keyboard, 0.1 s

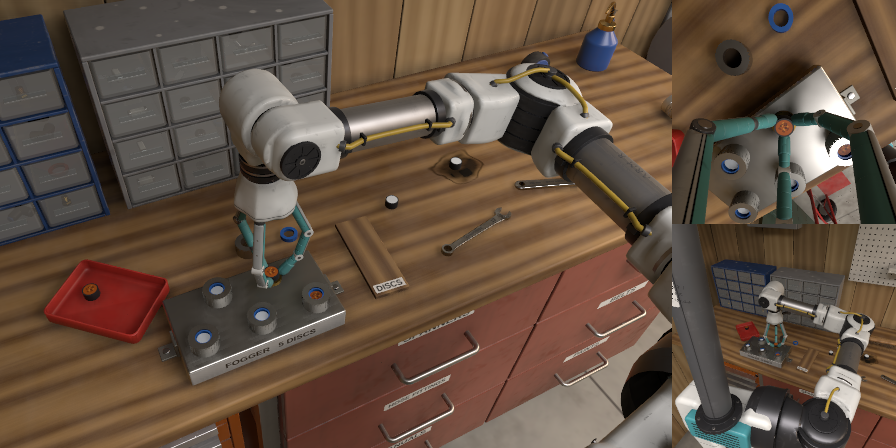R -72 672 545, 0 100 0, 76 0 -65, 19, tips 0 -16 199, 14 8 199, -14 8 200. Camera 725, 3 72 69, 100 -4 0

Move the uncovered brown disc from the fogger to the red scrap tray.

> r5 x15
